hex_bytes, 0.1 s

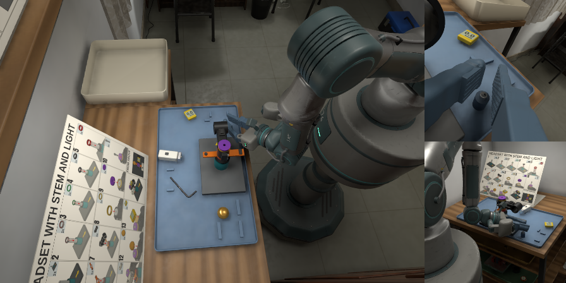R 86 743 498, -66 37 65, 69 -6 73, 15. Camera 801, 3 88 48, 100 -3 0

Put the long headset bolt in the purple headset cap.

7D17F5809800800800D5C
